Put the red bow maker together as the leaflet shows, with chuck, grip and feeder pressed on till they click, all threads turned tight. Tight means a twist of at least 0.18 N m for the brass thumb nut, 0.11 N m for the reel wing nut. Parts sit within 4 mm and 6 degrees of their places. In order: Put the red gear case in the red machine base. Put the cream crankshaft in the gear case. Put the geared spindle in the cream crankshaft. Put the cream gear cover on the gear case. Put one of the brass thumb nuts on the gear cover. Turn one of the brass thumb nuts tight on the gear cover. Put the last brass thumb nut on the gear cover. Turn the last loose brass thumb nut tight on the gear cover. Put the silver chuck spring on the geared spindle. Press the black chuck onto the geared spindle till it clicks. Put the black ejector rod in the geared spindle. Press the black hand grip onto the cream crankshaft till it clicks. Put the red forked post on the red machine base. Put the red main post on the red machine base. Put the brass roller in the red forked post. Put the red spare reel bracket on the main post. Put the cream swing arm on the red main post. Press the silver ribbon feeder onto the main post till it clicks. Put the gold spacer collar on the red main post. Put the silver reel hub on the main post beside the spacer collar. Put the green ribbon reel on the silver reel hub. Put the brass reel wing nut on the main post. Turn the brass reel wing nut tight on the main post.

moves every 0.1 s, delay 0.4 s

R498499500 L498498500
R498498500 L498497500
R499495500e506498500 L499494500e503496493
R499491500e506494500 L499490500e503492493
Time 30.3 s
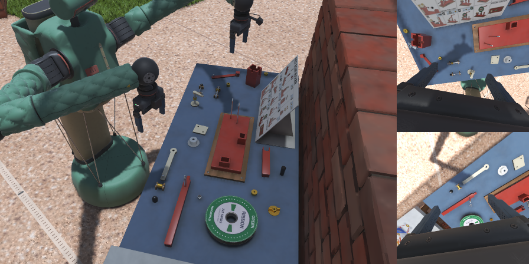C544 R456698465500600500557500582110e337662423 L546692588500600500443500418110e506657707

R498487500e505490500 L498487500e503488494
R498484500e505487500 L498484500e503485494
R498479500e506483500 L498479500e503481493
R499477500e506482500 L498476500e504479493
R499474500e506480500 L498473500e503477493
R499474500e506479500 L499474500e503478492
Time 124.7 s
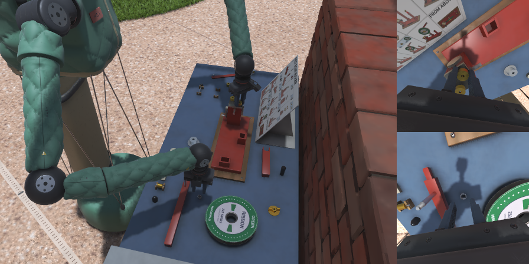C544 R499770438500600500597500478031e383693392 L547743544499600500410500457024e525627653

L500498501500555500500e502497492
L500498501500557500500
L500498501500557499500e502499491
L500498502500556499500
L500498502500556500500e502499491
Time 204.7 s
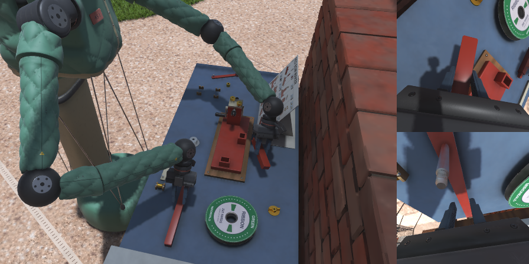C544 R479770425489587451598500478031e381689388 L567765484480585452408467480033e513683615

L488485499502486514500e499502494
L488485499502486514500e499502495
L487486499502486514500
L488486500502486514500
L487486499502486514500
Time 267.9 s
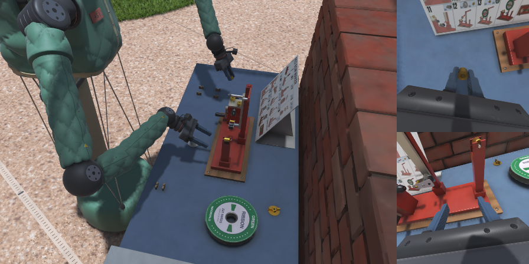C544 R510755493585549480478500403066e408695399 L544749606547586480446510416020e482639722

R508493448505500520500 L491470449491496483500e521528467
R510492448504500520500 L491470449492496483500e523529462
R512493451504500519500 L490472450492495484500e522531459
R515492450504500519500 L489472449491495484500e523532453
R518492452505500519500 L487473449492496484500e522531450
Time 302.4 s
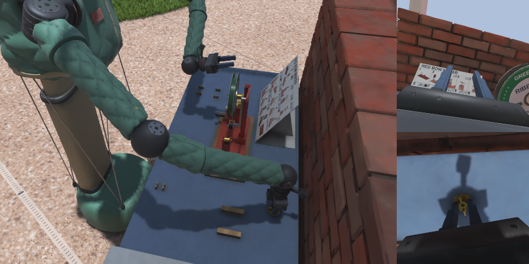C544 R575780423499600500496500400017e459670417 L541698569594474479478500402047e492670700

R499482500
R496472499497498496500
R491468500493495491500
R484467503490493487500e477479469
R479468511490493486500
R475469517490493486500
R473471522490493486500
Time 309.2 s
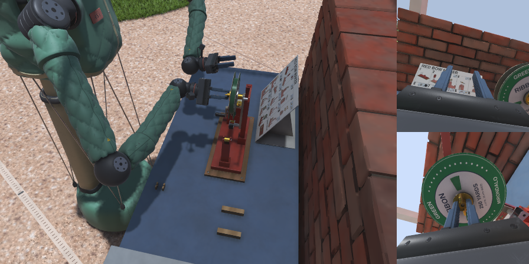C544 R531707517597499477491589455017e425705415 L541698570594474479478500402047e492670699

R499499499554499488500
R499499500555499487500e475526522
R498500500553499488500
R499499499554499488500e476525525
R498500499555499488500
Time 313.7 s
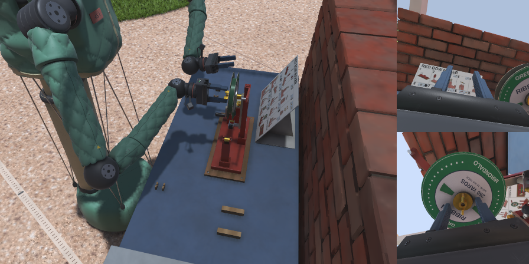C544 R529707517597499478500600493056e415714420 L541698570594474479478500402047e492670699

R499498499446501513500e528469492
R499499499446500512500
R499498499447500512500e527469495
R499499500448501512500
R499498500447501512500e529469499
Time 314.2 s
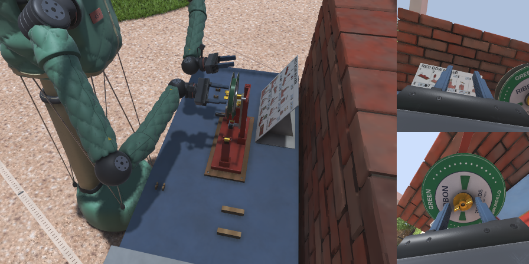C544 R529708517597499478480539410056e431697413 L541698570594474479478500402047e492670699

R499499500447501512500
R499498499446501512500e529466502
R499498499446501513500
R499498500448501512500e529464506
R498499500466501508500
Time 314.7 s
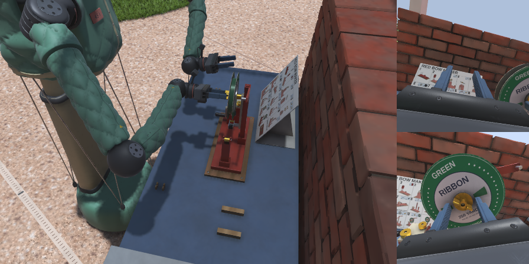C544 R529708517598498478481443420056e445681411 L541698570594474479478500402047e492670699

hold
R498499499498500501500
hold
R499499499500500500464
hold
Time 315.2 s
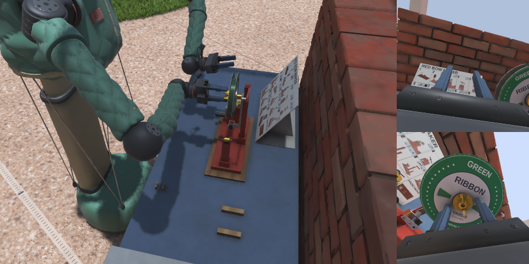C544 R529707517598498478494401485056e455667412 L541698570594474479478500402047e492670699

hold
hold
hold
hold
R498498499503500499500
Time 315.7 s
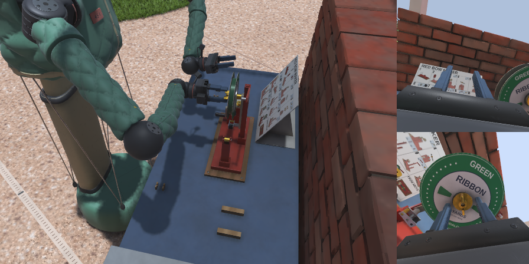C544 R529708517598499478496401487045e456667412 L541698570594474479478500402047e492670699

R498498500520500495500
R499499500540499491500
R499499499552499488500e474533496
R498498498554499488500
R498499499554499488500
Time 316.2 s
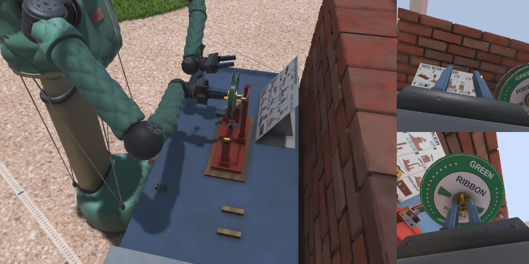C544 R529707517598498478494402482020e454670412 L541698570594474479478500402047e492670699

R498499499553499487500e475532502
R498499500553500487500
R499499500553499488500e477528505
R499499500553499488500
R498499499553499487500e476528508
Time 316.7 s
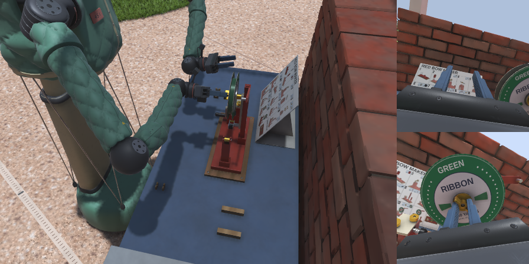C544 R529707517598499478481450416020e442684411 L541698570594474479478500402047e492670699

R498499500554499487500
R499499500554499488500e477527511
R498499500555499488500
R498499499553499488500e477525513
R498499499553500488497
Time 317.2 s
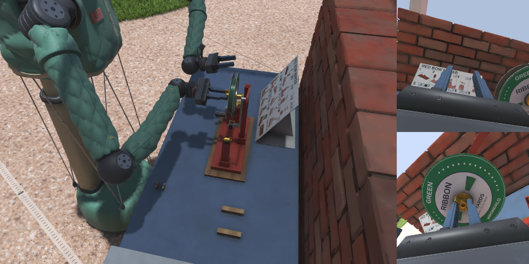C544 R529707517598498478482554418020e426703414 L541698570594474479478500402047e492670699

R499498500555500487496e477526517
R498499500555499487509
R498499499554499487500e476525519
R498499500554499488500
R499498500554499488500e476525525
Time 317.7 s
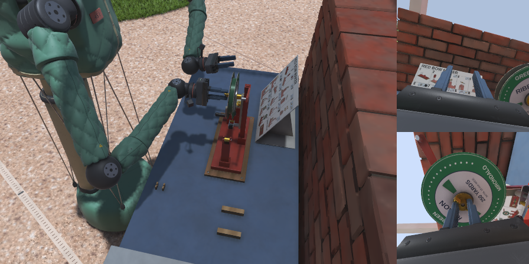C544 R529707517598499478501600502020e412717421 L541698570594474479478500402047e492670699

R498498499553499488500e476524526
R498499499553499488500e476524529
R498499500555499487500e474525533
R498499500554499487500
R498499500554499488500e475523539
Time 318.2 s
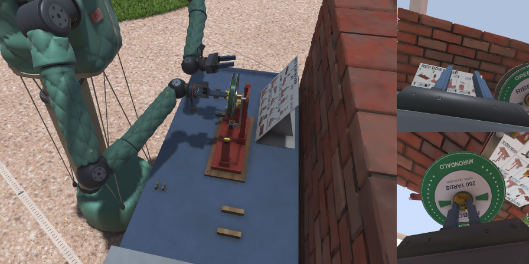C544 R529707517598499478519552583019e398731433 L541698570594474479478500402047e492670699

R498499499554499488500e476522541
R499499499554499488500e476521545
R499499499554499488500e475520551
R498499500553500488500e476518554
R498499500554500488500
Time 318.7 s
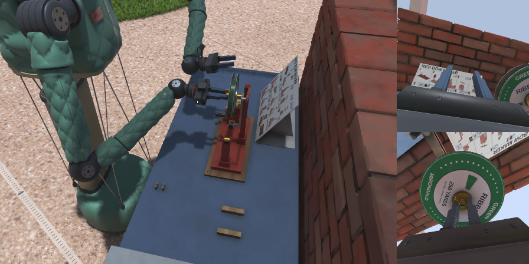C544 R529707517598498478520464591019e385741448 L541698570594474479478500402047e492670699

R498499500554499487500e477513564
R498499500552499488500e480509563
R498499499534500492500
R499499499513500497500
R499498499502500499500
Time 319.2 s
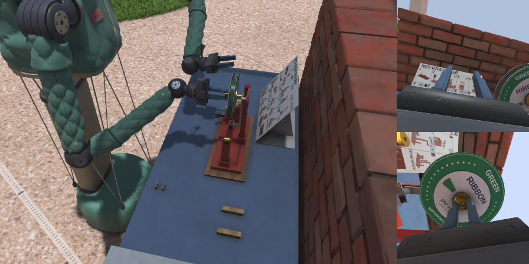C544 R529707517598499478503402519019e370751475 L541698570594474479478500402047e493670699

R499498498
hold
R499498499500500500537
hold
hold
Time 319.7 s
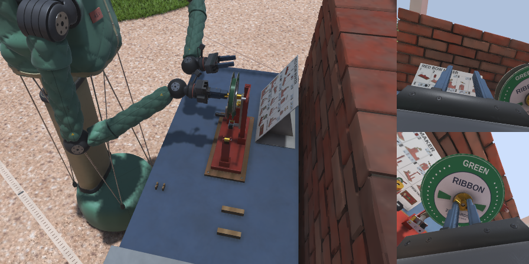C544 R529708517598498478492405469019e363754493 L541698570594474479478500402047e493670699

hold
R498499499497500500500
R499499500480500504500e514498472
R499499500460501509500e524493446
R499499498449501512500e530489435
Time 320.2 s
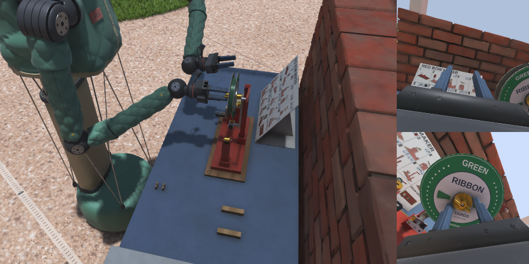C544 R529707517598499478492405469056e364754493 L541698570594474479478500402047e493670699

R499499498447501512500e531485438
R499499499446501512500e533483441
R499498500447501512500
R498498500446501513500e533479452
R498498500446500513500e534476454
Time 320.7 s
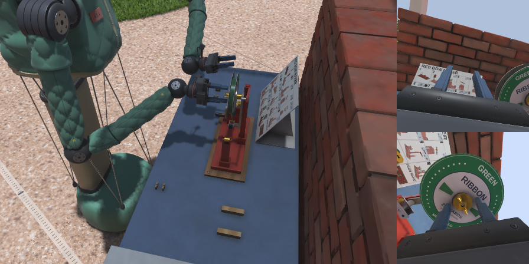C544 R529707517597498478502401517056e370751475 L541698570594474479478500402047e493670699

R499499499447500512500e533476459
R499499499446501512500e533475463
R499499499446501512500
R499498500447501512500e531475471
R499499500448501512500
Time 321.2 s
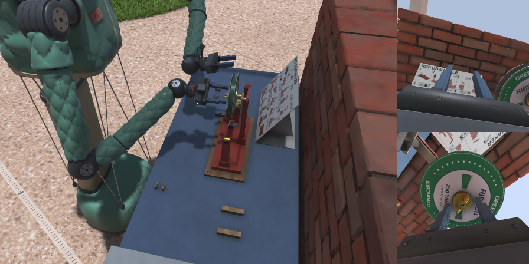C544 R529707517598498478521472594056e388739443 L541698570594474479478500402047e493670699

R499498499447501513500e532473474
R499499500446501513500
R499498499446501512500e531472479
R499499499446501512500
R499498499446501513500e529472483
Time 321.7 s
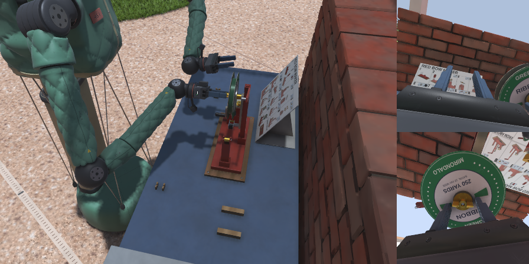C544 R529707517597498478519558579056e400728430 L541698570594474479478500402047e492670699

R499499500447501513500
R499498500446500512500e529471486
R499498500447500512500
R499498499446501512500e528471490
R499499499447501512500
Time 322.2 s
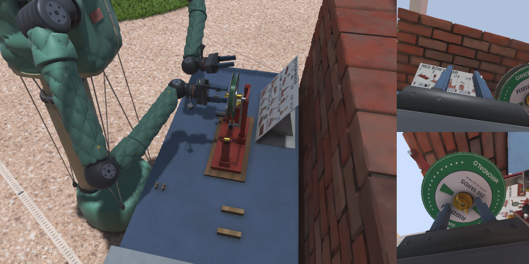C544 R529708517597498478500600494056e415714419 L541698570594474479478500402047e492670699

R499498499446501512500e528470493
R499499500447501512500
R499498500447501512500e529470496
R499499500447501512500
R499498500446501513500e529467499
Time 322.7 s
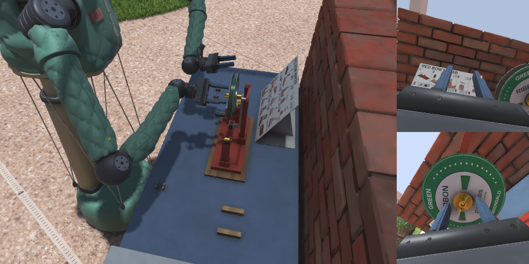C544 R529707517598498478482547414056e429699413 L541698570594474479478500402047e492670699

R499499499447501513500
R499498499446501512500e529465502
R498499499447501512500
R499498500448501512500
R499499500467501508500e519477505
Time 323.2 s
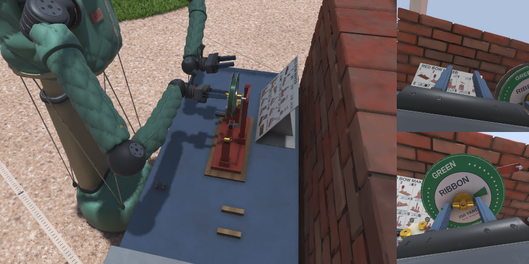C544 R529707517598498478481442420056e445680411 L541698570594474479478500402047e492670699

R499498499486501503500
hold
hold
hold
hold
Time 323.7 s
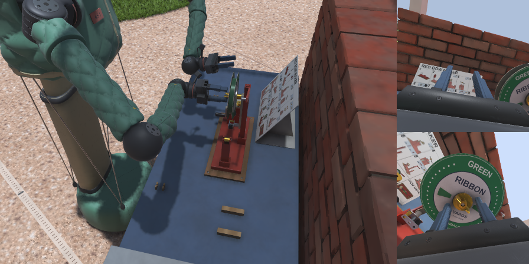C544 R529707517598498478495401485056e456667412 L541698570594474479478500402047e492670699

R499499500501500500463
hold
hold
hold
hold
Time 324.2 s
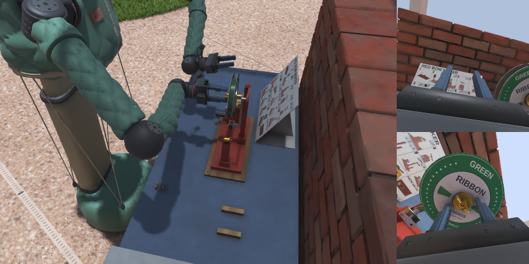C544 R529707517597498478495401486056e456667413 L541698570594474479478500402047e492670699

hold
R498499499510499498500
R498499499530499493500
R498499499547499489500e476531496
R499498499552499488500
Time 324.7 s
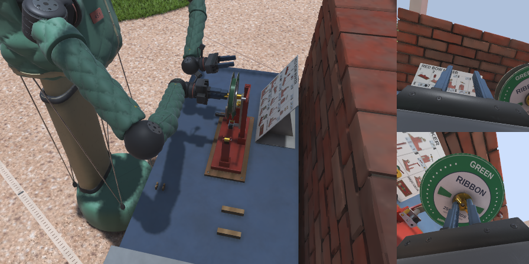C544 R529707517597498478495401486019e456667413 L541698570594474479478500402047e492670699

R499499499554499488500
R498499499554499487500e474533501
R498499499555500487500
R499498500554499488500e476530505
R499499500554499488500
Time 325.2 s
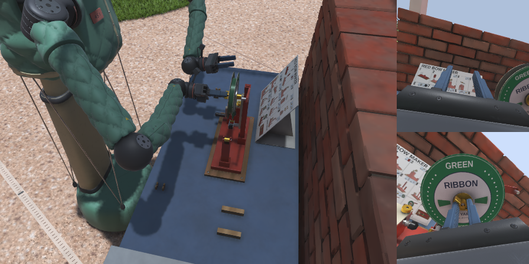C544 R529707517598499478483433428019e447678411 L541698570594474479478500402047e492670699

R498499499553499487500e476528507
R498499500554499487500
R499498500554499487500e477527510
R498499500554499488500
R498499499554499488500e477526512
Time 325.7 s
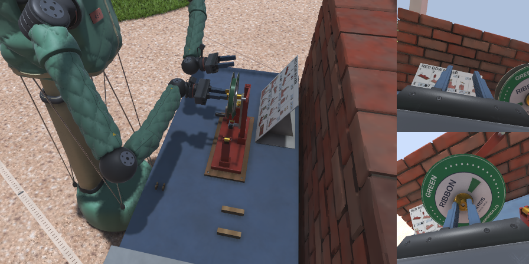C544 R529708517598499478480537409019e430698413 L541698570594474479478500402047e492670699

R498499499553499488500
R499499500554500487500e477527516
R498499500554500488500
R498499500555499488500e476526520
R498499499554499487500
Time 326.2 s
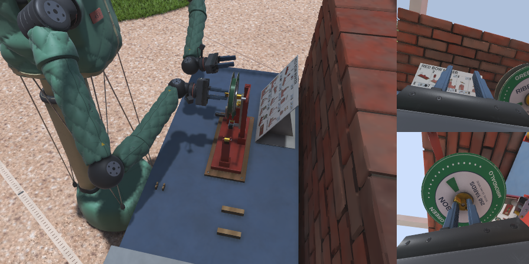C544 R529707517598499478495596472019e419710417 L541698570594474479478500402047e492670699

R499499500553499487500e477524523
R498499500553499488500
R498498500553499488500e476524527
R498499499553499488500
R499499499553499488500e476523532
